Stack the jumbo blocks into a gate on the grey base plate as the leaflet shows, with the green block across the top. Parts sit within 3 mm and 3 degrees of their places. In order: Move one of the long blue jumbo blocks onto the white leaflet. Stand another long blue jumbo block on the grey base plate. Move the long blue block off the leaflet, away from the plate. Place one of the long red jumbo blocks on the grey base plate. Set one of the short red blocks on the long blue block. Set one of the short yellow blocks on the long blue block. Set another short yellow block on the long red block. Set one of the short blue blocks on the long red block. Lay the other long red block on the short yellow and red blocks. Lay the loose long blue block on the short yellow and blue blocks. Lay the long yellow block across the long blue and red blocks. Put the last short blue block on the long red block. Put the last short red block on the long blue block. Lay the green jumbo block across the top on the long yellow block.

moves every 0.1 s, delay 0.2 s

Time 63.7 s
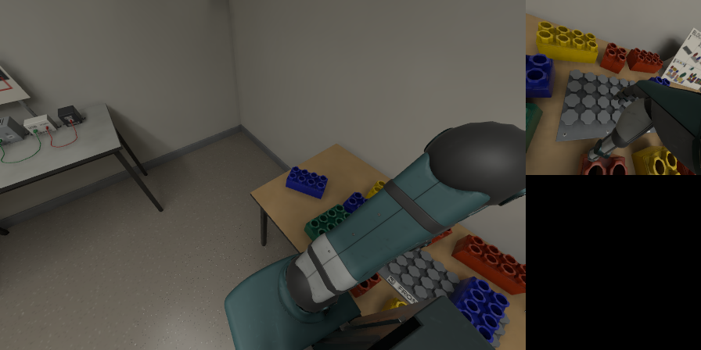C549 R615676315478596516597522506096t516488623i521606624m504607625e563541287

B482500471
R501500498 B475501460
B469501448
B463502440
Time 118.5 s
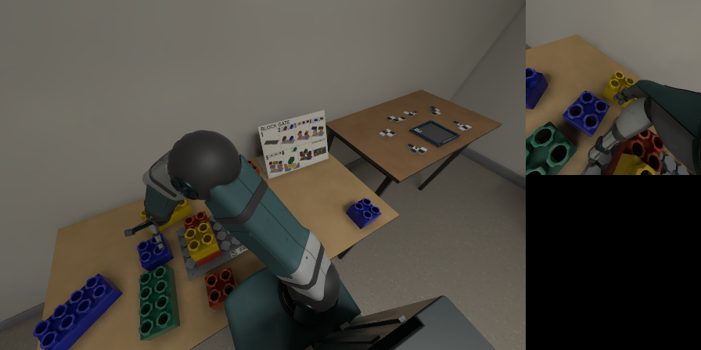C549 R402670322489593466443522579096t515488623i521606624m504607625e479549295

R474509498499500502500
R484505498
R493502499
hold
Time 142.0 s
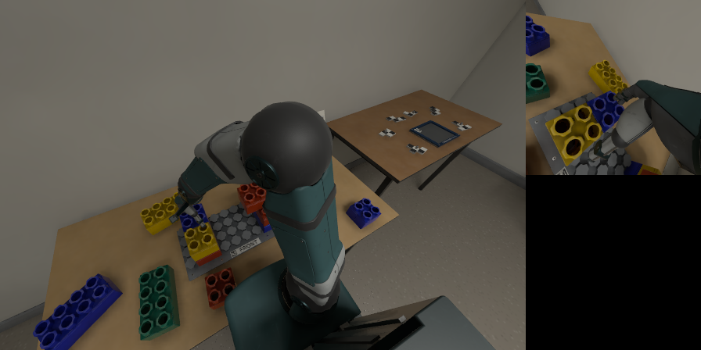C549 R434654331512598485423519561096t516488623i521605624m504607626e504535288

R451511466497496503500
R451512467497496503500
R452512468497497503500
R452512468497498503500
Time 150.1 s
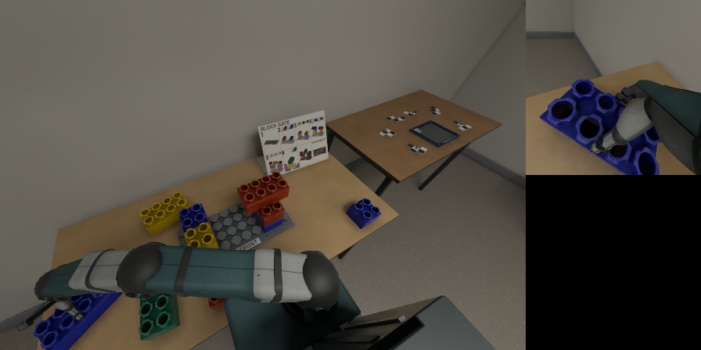C549 R338696270504594465415522549084t515498625i521596626m504597625e442603275

R510469508500501500500t501515501
R517463512
R523459517500502500500
R528458520501502500500
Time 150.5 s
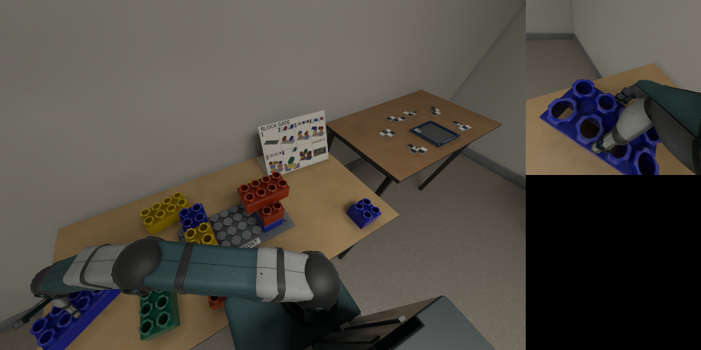C549 R340689271503594465416522549083t515498625i521596626m504597625e444595276

R532461523501503499500
R535464525501503499500
R538469527501503499500
R540474528501504499500
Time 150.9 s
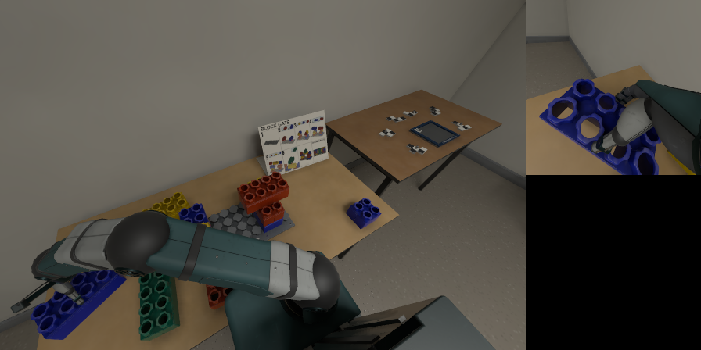C549 R351673279502594466417521552083t515498625i521596626m504597626e452574279

R541478530501505499500
R542480531501505498500
R542480531501505498500
R543480531501505499500
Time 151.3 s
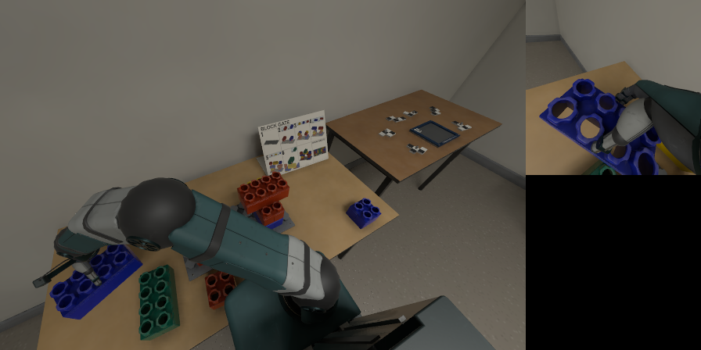C549 R367662290500594467420520557083t515498625i521596626m504597626e465558283

R543481531501506499500
R543482532501506499500
R543485532501507499500
R544490533501507498500
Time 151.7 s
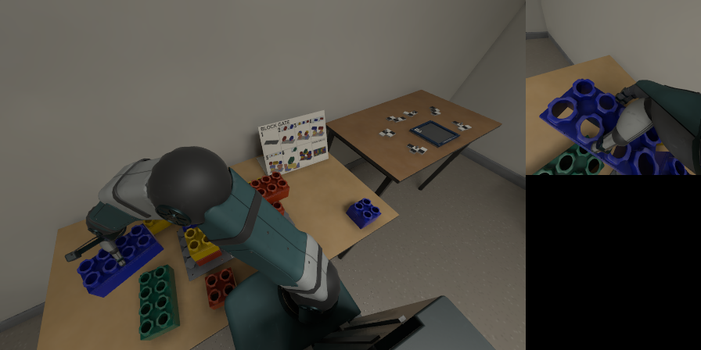C549 R385654303498595468425520564083t515498625i521596626m504597626e479547285

R545494534501508498500
R546497534501508499500
R546498534501509499500
R546499534501510499500
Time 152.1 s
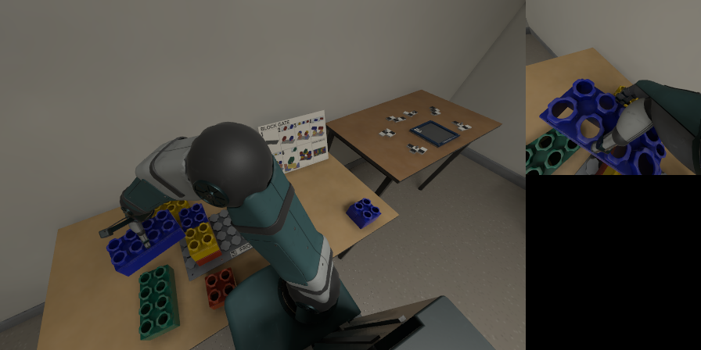C549 R403649315495595469433520571083t515498625i521596626m504597626e491540287

R543499533501509499500
R539499530501509498500
R532499524500507498500
R524499519500505499500
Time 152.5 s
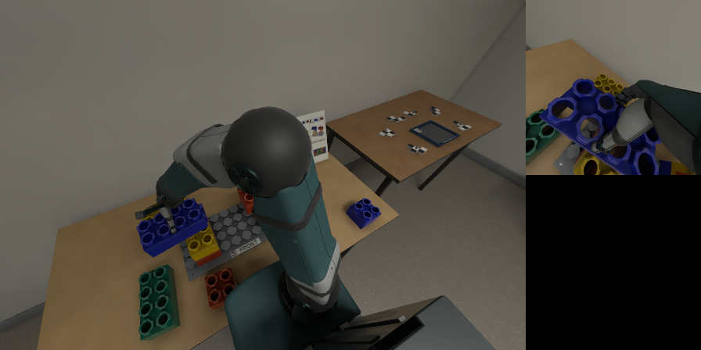C549 R421649328492595471443519580083t515498625i521596626m504597626e501536288

R514499512500503499500
R507499507
hold
R501499502500500500500
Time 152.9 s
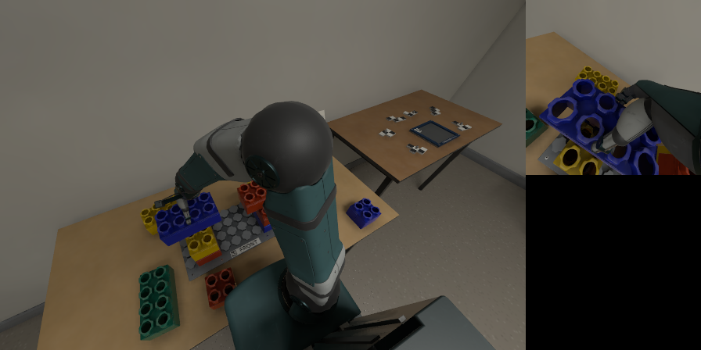C549 R430649335491596472450520584083t515498625i521596626m504597626e506535288

hold
hold
R500510499
R499519499500500501500
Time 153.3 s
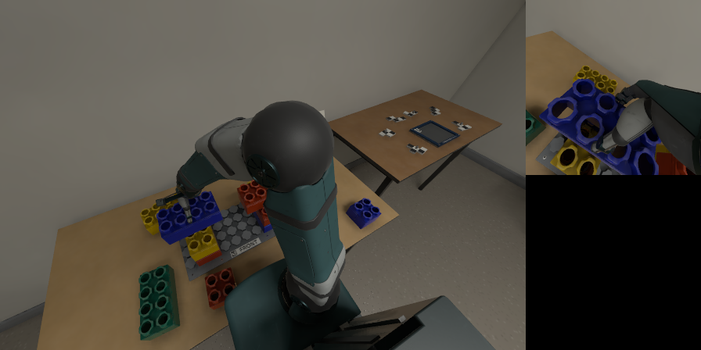C549 R431649336491596472450520584083t515498625i521596626m504597626e506535288

R499518500
R499511500
R501509500
R501509500
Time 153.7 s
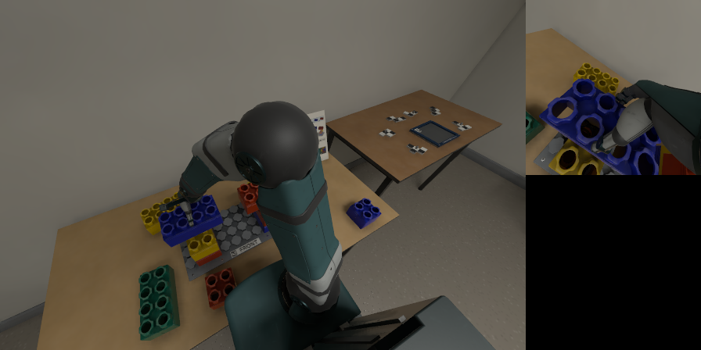C549 R431655336490596472450519584083t515498625i521596626m504597626e503536290

R501511501500500499500
R501511501
R500508501500500499500
R500504501t499514501i501488501
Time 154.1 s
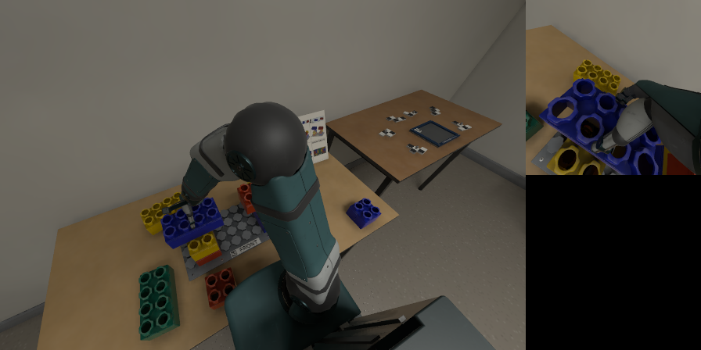C549 R431659336491596472450520584083t515498625i521596626m504597626e500537293

hold
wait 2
R501502499t500508501i500495501m500498500
Rt500501500i499500500m499500500
Rt500498500i500502500m500502500
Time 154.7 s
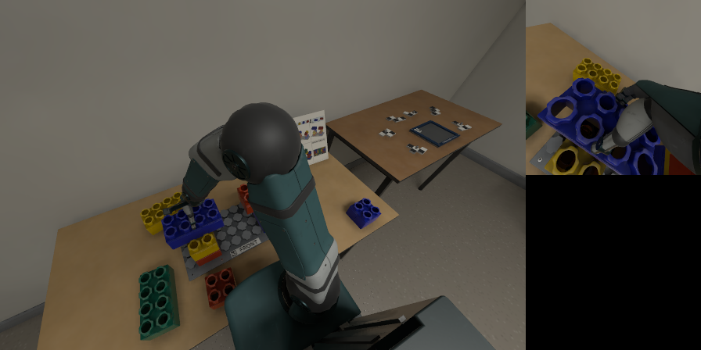C549 R431661336491596472450520584083t515497625i522595626m504596625e499538294

Rt500496500i500504500m500504500
Rt500493499i500505500m500510500
R500500500t500492498i500507499
R500500500500500500500t500494498m500505500
hold
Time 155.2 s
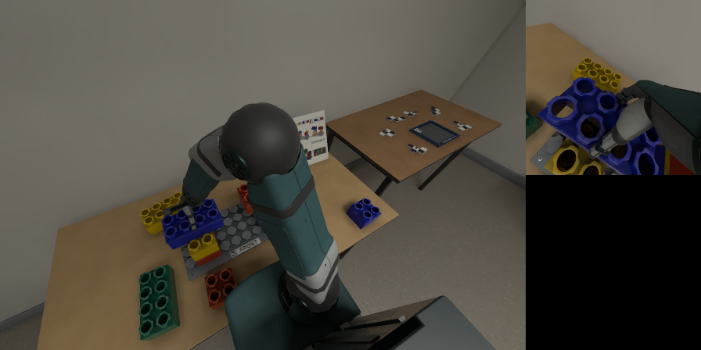C549 R431661336491596472450520584096t515490624i522602625m504604626e498538294

Rt501500500
Rt500501501
hold
hold
R500494500
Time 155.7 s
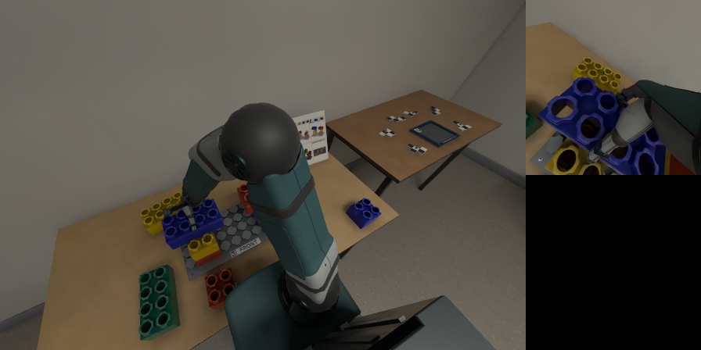C549 R431661336491596472450520584096t515487623i522605624m504607626e498538294

R500484500
R499472501
R496463503500499500500
R486467509500498499500
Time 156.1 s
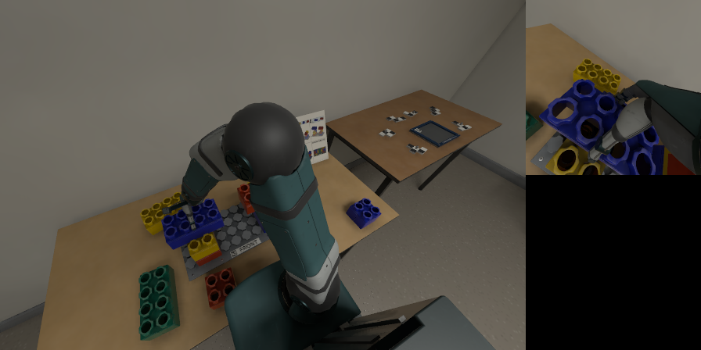C549 R431659336491596472450520584096t515488623i522605624m504607626e500537292

R472482518500497498500
R460497525500496498500
R456506528501495498500
R457511528501495499500
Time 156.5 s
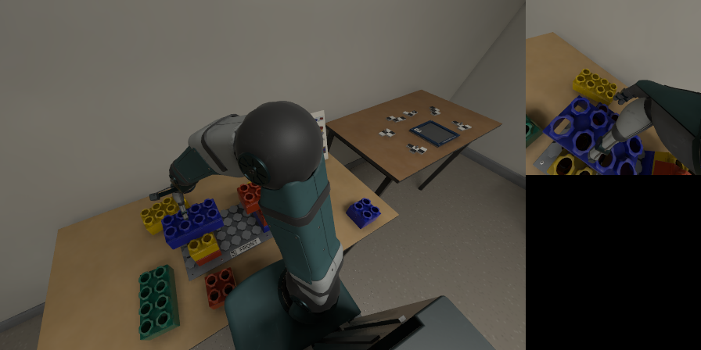C549 R425646340493596472448521583096t515488623i522605624m504607626e502536291

R458514527501496499500
R459519526501496499500
R462526525501496499500
R466533523501497499500
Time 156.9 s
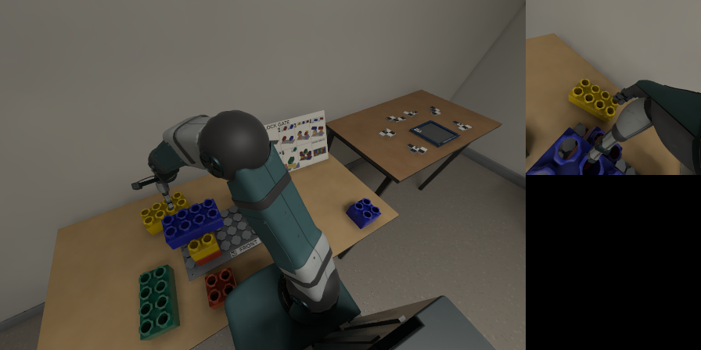C549 R407650352498596472444522580096t515488623i522605624m504607626e487546301

R468537521501497500500
R470537519501497500500
R474534517501498500500
R479529514501498500500
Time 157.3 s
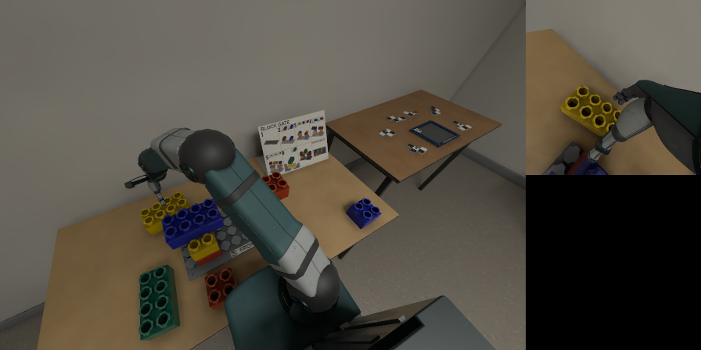C549 R393662361502596473440523577096t515488623i522605624m504607626e474561311

R483522511
R489514507
hold
hold
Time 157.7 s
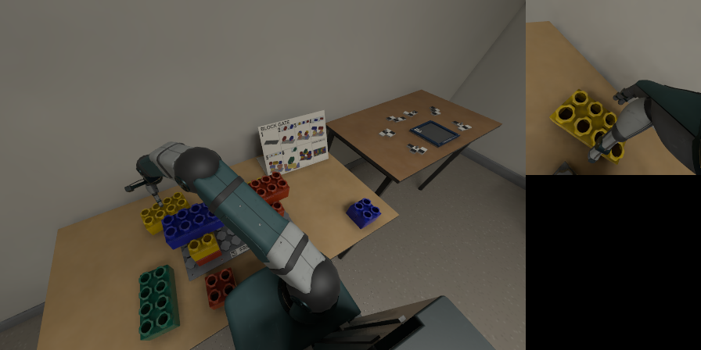C549 R383674367504596474438523575096t515488623i522605624m504607626e465575316

hold
R500511501
R499524501
R500535500
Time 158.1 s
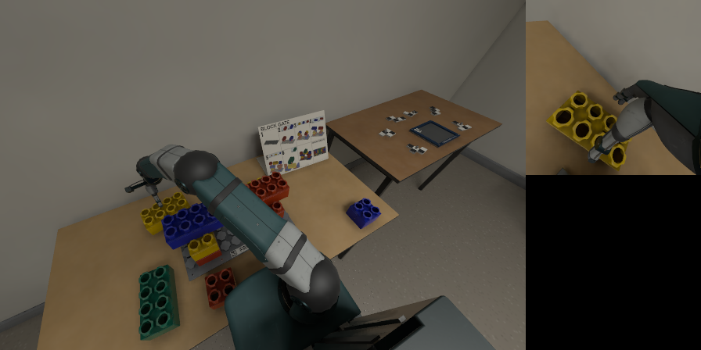C549 R382676368504597474438522575096t515488623i522605624m504607626e464577317

R500539500
R500536500
R500527500
R500514500
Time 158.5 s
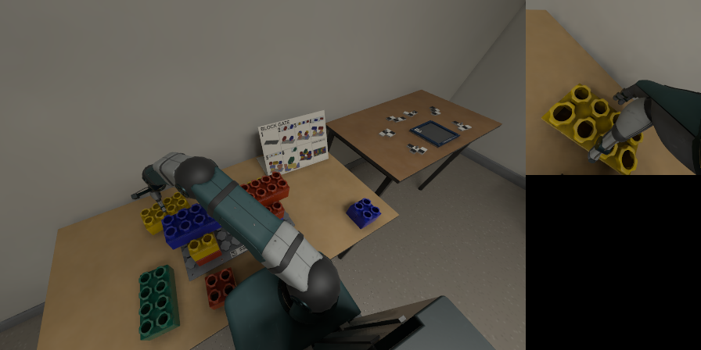C549 R382688368504597474438523575096t515488623i522605624m504607626e462585319

R501505500
hold
hold
Rt500507502i499495501m500495500
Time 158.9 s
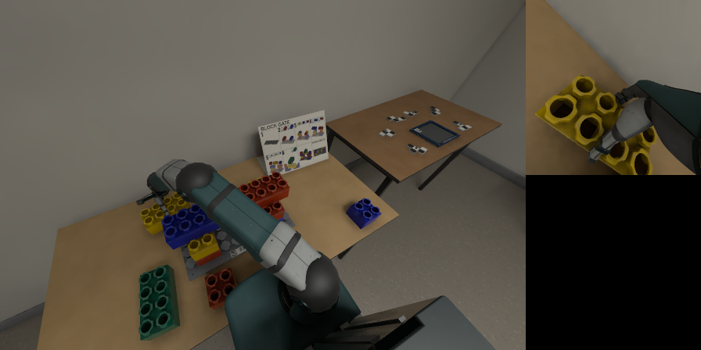C549 R382696368504597474438522575096t515488623i522605624m504607626e460590320

hold
Rt500507501i500494500
Rt500499500i500495500m500496500
Rt500499500i500495500m500496500
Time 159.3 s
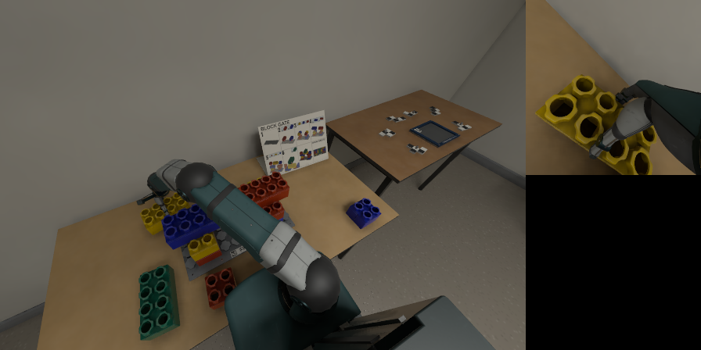C549 R382696368504597474438522575095t515492624i521601625m504603626e460589320

Ri500500501m500496499
Ri500501500m500495500
Rm500495500
Rt500502501i500499500m500499500
